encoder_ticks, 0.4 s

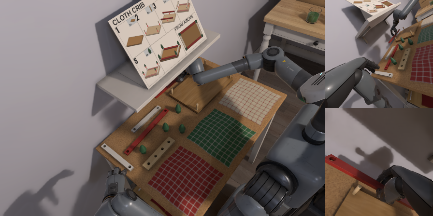R joints 79 47 -84 82 48 -57 77, 756 -132 80, 12 0 -99, 98 -14 12, 20, tips 15 47 119, 27 82 125, 6 85 124, -13 38 60. L joints 8 43 41 106 80 -99 -35, 483 487 147, 20 -16 -97, -78 57 -26, 96, tips 17 13 122, 29 -106 123, 6 -107 125, -18 -107 121. Torso joints 554. Base. Camera 64 584 1058, 49 -41 -77, -72 -69 -9
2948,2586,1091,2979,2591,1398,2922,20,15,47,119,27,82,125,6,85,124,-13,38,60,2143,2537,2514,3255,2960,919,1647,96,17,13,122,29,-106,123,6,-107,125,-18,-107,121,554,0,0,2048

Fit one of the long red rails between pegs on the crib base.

2926,2685,1087,3017,2610,1451,2880,5,16,53,116,26,77,125,6,81,124,-13,38,60,2143,2536,2514,3256,2959,920,1647,96,17,13,122,29,-106,123,6,-107,125,-18,-107,121,554,0,0,2048
